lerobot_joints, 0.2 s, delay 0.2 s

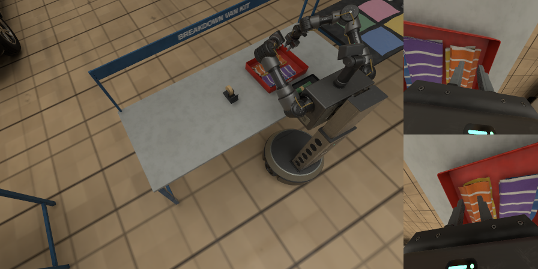R joints 123 13 -122 91 -62 16 75, 619 -139 147, 28 1 -96, -96 -3 -28, 30. L joints 123 8 -123 90 -60 17 82, 613 108 145, 27 1 -96, 96 2 27, 30. Torso joints 604. Base. Camera -349 995 1407, 44 -13 -89, -45 -89 -9
{"right_j1.pos": 122.6, "right_j2.pos": 13.4, "right_j3.pos": -121.8, "right_j4.pos": 90.9, "right_j5.pos": -61.7, "right_j6.pos": 15.8, "right_j7.pos": 75.4, "right_grip.pos": 27, "left_j1.pos": 123.4, "left_j2.pos": 8.3, "left_j3.pos": -123.0, "left_j4.pos": 89.9, "left_j5.pos": -60.4, "left_j6.pos": 17.3, "left_j7.pos": 82.0, "left_grip.pos": 27, "t1.pos": 603.7, "forward.pos": 0.0, "left.pos": 0.0, "turn_left.pos": 0.0}

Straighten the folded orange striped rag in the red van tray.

{"right_j1.pos": 117.0, "right_j2.pos": 9.1, "right_j3.pos": -123.7, "right_j4.pos": 80.8, "right_j5.pos": -60.6, "right_j6.pos": 18.1, "right_j7.pos": 71.1, "right_grip.pos": 27, "left_j1.pos": 117.4, "left_j2.pos": 4.5, "left_j3.pos": -125.3, "left_j4.pos": 79.7, "left_j5.pos": -59.0, "left_j6.pos": 19.2, "left_j7.pos": 77.2, "left_grip.pos": 27, "t1.pos": 603.6, "forward.pos": 0.0, "left.pos": 0.0, "turn_left.pos": 0.0}
